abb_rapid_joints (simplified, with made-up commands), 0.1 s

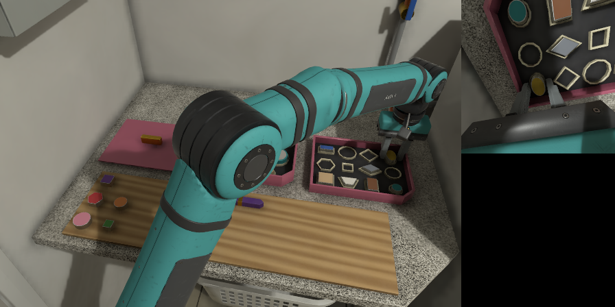R joints 46 26 80 0 74 -40, 653 -606 26, 0 0 -100, 10 100 0, 33. Camera -86 -274 678, 73 10 -68, 11 -99 -2
MoveAbsJ [45.7,26.3,79.8,0.2,73.6,-40.0], v10, fine, tool0;
g_MoveTo 32.8;

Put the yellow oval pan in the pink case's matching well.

MoveAbsJ [45.6,25.6,78.9,0.2,75.2,-39.9], v50, fine, tool0;
g_MoveTo 31.2;
